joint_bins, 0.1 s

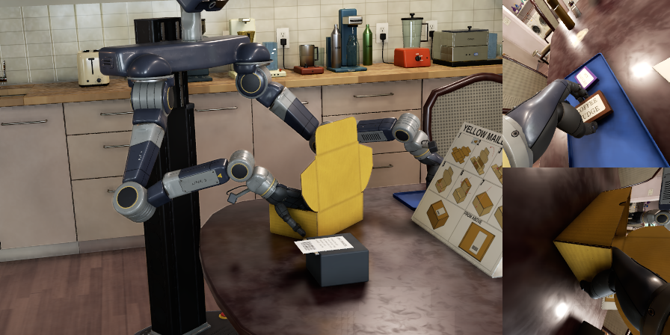R joints 55 34 -80 102 45 -58 -76, 515 -98 772, 67 -9 -74, -1 99 -13, 5, tips 12 37 123, 21 57 124, 4 57 124, -12 56 121, -28 57 109. L joints 31 53 -39 56 -1 -81 59, 631 420 770, -1 0 -100, -51 -86 1, 47, tips 15 -16 125, 24 -79 126, 6 -78 125, -10 -40 63, -21 -39 57. Torso joints 484. Base. Camera 1571 -1430 1368, -66 71 -24, 74 67 -4

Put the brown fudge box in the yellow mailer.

128 128 128 128 128 128 128 0 128 128 128 128 128 128 128 128 128 128 128 128 128 128 128 128 128 128 129 128 126 128 85 128 128 128 128 128 128 128 128 128 128 128 128 128 128 127 128 128 128 128
